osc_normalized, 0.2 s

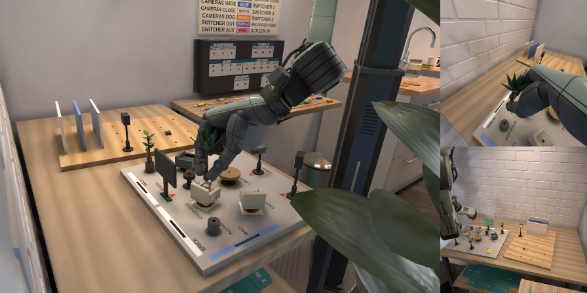R 224 653 138, 18 45 -88, 93 -37 1, 0, tips 21 43 148, 22 70 150, 8 54 75, -14 52 67. Base. Camera 60 1111 397, 27 -88 -40, -95 -32 5

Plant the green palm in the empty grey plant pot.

[-0.103, 0.073, -0.193, 0.005, 0.001, 0.003, 1.00, 0.000, 0.000, 0.000, 0.000, 0.000, 0.000, 0.000, 0.000, 0.000, 0.000, 0.000, 0.000, 0.000, 0.000, 0.000]
